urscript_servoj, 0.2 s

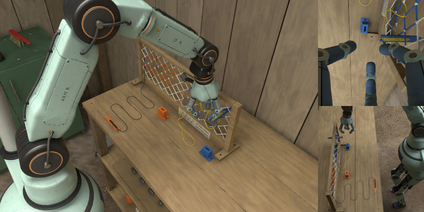R joints 10 20 102 -2 43 14, 511 -95 1050, 15 -6 -99, 91 -37 17, 41, tips 0 -36 147, 21 12 146, -21 12 147. Torso joints 308. Base. Camera -51 -576 1742, 44 59 -68, 80 -60 -1
servoj([0.1675, 0.3488, 1.7861, -0.0277, 0.7509, 0.2412])
rq_move(182)
set_thumb([0.000, -0.036, 0.147])
set_index([0.021, 0.012, 0.146])
set_middle([-0.021, 0.012, 0.147])
set_torso([0.308])
set_base([0.000, 0.000, 0.0000])

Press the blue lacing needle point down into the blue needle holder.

servoj([0.1698, 0.2840, 2.0095, -0.0552, 0.4049, 0.0912])
rq_move(183)
